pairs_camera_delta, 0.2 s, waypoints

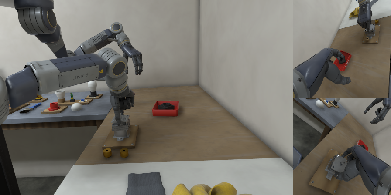R -95 73 694, 7 96 26, 3 -27 96, 39, tips 16 10 124, 16 83 126, 6 45 63, -10 43 56, -22 42 51. L -73 -131 959, 7 96 26, -69 -15 71, 74, tips 15 -2 124, 24 -92 126, 6 -91 126, -10 -40 66, -21 -39 59. Base. Camera 326, -6 -96 -26

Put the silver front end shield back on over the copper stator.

R: position x=-1 y=-10 z=-3 rotation rx=-0.3 ry=+0.3 rz=+0.1 grip=+12 thumb thumb_x=+0 thumb_y=-8 thumb_z=+0 index index_x=+0 index_y=+9 index_z=+0 middle middle_x=+0 middle_y=-2 middle_z=+7 ring ring_x=+0 ring_y=-2 ring_z=+4 little little_x=+0 little_y=-1 little_z=+3 | L: position x=+0 y=+0 z=+0 rotation rx=-0.1 ry=+0.3 rz=-0.4 grip=+1 thumb thumb_x=+0 thumb_y=+0 thumb_z=-1 index index_x=+0 index_y=+0 index_z=+0 middle middle_x=+0 middle_y=-1 middle_z=+0 ring ring_x=+0 ring_y=+0 ring_z=+0 little little_x=+0 little_y=+0 little_z=+0 | base forward=+0 left=+0 turn_left=+0.0
